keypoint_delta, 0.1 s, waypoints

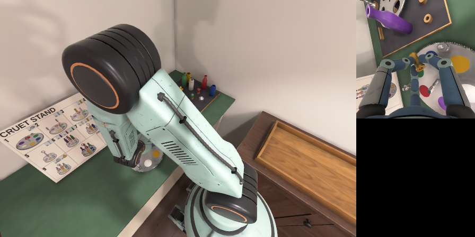R -155 638 373, 7 73 68, -7 69 -72, 13, tips 0 -11 144, 15 7 145, -15 6 146. Base. Camera 1503, 0 78 62, 100 0 0

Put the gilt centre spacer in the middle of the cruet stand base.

R508407537483572402481538412t500508496i479494489m521494488 B500500500
